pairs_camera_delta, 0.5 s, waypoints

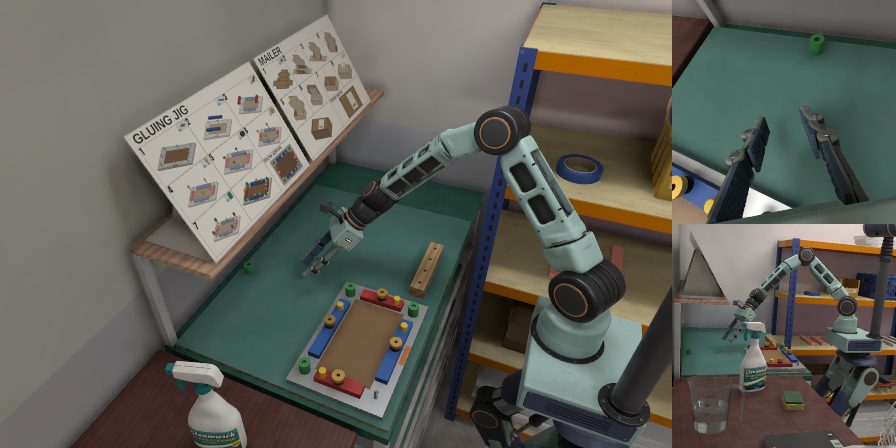R -73 112 1338, -65 65 40, -13 -61 79, 44. Base. Camera 1010, -3 -79 -62

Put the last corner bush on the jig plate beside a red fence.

position x=-156 y=-23 z=+65 rotation rx=+0.6 ry=+8.1 rz=+14.0 grip=+1 | base forward=+0 left=+0 turn_left=+0.0
